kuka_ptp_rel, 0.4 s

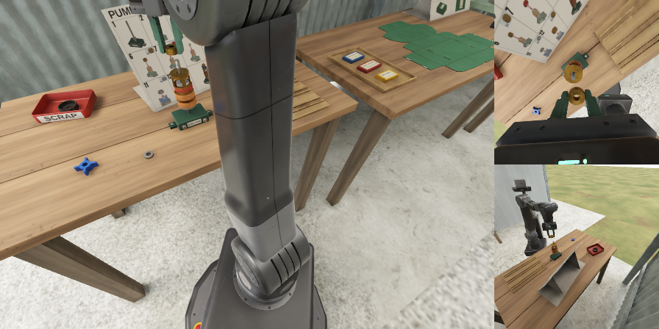R joints -49 19 61 0 101 -137, 409 301 1062, 0 0 -100, 10 -99 0, 31. Torso joints 267. Base. Head 11 51. Camera -95 16 1303, 62 12 -78, 20 -98 0

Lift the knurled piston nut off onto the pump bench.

PTP_REL {A1 -1.90, A2 -3.43, A3 5.26, A4 0.01, A5 -1.90, A6 23.36}
GRIP(0.4)
